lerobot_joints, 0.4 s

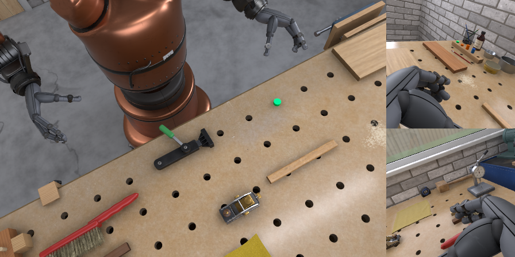R joints 42 11 4 143 -52 -50 76, 428 -270 222, 58 71 -39, 77 -64 -1, 81, tips 13 -10 103, 18 89 104, 3 90 105, -11 90 102. L joints -4 26 -18 139 16 -56 60, 502 274 183, 84 -30 -46, -29 -95 9, 76, tips 13 10 103, 16 -89 104, 3 -67 102, -11 -75 103. Torso joints 199. Camera 868 -122 826, -41 13 -90, 47 88 -9
{"right_j1.pos": 41.6, "right_j2.pos": 11.3, "right_j3.pos": 4.4, "right_j4.pos": 143.4, "right_j5.pos": -52.1, "right_j6.pos": -50.4, "right_j7.pos": 75.6, "right_grip.pos": 100, "right_thumb_x.pos": 12.5, "right_thumb_y.pos": -10.3, "right_thumb_z.pos": 103.3, "right_index_x.pos": 17.8, "right_index_y.pos": 89.0, "right_index_z.pos": 104.3, "right_middle_x.pos": 3.3, "right_middle_y.pos": 89.6, "right_middle_z.pos": 105.3, "right_ring_x.pos": -10.6, "right_ring_y.pos": 89.9, "right_ring_z.pos": 102.2, "left_j1.pos": -3.9, "left_j2.pos": 26.0, "left_j3.pos": -17.6, "left_j4.pos": 138.9, "left_j5.pos": 16.5, "left_j6.pos": -56.2, "left_j7.pos": 60.3, "left_grip.pos": 94, "left_thumb_x.pos": 12.6, "left_thumb_y.pos": 10.3, "left_thumb_z.pos": 103.3, "left_index_x.pos": 15.9, "left_index_y.pos": -89.0, "left_index_z.pos": 104.1, "left_middle_x.pos": 3.3, "left_middle_y.pos": -66.7, "left_middle_z.pos": 101.9, "left_ring_x.pos": -10.8, "left_ring_y.pos": -75.0, "left_ring_z.pos": 102.7, "t1.pos": 199.4}

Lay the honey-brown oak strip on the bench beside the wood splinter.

{"right_j1.pos": 41.6, "right_j2.pos": 11.3, "right_j3.pos": 4.4, "right_j4.pos": 143.4, "right_j5.pos": -52.1, "right_j6.pos": -50.4, "right_j7.pos": 75.6, "right_grip.pos": 100, "right_thumb_x.pos": 12.5, "right_thumb_y.pos": -10.3, "right_thumb_z.pos": 103.3, "right_index_x.pos": 17.8, "right_index_y.pos": 89.0, "right_index_z.pos": 104.3, "right_middle_x.pos": 3.3, "right_middle_y.pos": 89.6, "right_middle_z.pos": 105.3, "right_ring_x.pos": -10.6, "right_ring_y.pos": 89.9, "right_ring_z.pos": 102.2, "left_j1.pos": -3.9, "left_j2.pos": 26.1, "left_j3.pos": -17.6, "left_j4.pos": 138.9, "left_j5.pos": 16.5, "left_j6.pos": -56.2, "left_j7.pos": 60.3, "left_grip.pos": 75, "left_thumb_x.pos": 12.6, "left_thumb_y.pos": 10.3, "left_thumb_z.pos": 103.3, "left_index_x.pos": 13.1, "left_index_y.pos": -89.0, "left_index_z.pos": 104.2, "left_middle_x.pos": 5.5, "left_middle_y.pos": -36.6, "left_middle_z.pos": 62.7, "left_ring_x.pos": -8.7, "left_ring_y.pos": -33.6, "left_ring_z.pos": 56.3, "t1.pos": 199.4}
